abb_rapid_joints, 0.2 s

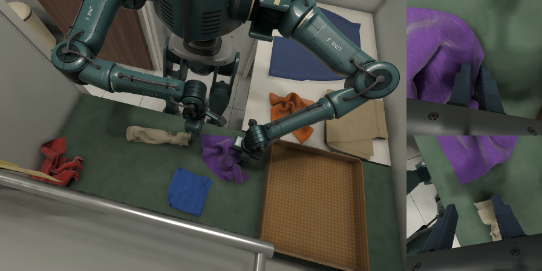R joints 82 2 -97 98 80 -79 9, 343 95 904, 1 9 -100, 100 -4 1, 46. L joints 85 60 -123 113 71 -58 -129, 362 285 793, 0 0 -100, 14 99 0, 11. Torso joints 415. Base. Camera 603 151 1530, -35 -5 -93, -26 96 5
T_ROB_R: MoveAbsJ [81.9,2.5,-96.6,98.4,79.8,-79.2,9.2], vmax, fine, tool0;
T_ROB_R: g_MoveTo 46.2;
T_ROB_L: MoveAbsJ [85.3,60.5,-122.5,113.4,71.1,-57.9,-129.1], vmax, fine, tool0;
T_ROB_L: g_MoveTo 11.4;
Set_torso [414.7];
Set_base [0.0,0.0,0.0];

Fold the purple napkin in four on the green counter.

T_ROB_R: MoveAbsJ [81.9,2.4,-96.6,98.3,79.8,-79.2,9.1], vmax, fine, tool0;
T_ROB_L: MoveAbsJ [85.1,60.1,-122.6,113.0,71.1,-57.9,-129.3], vmax, fine, tool0;
T_ROB_L: g_MoveTo 8.8;
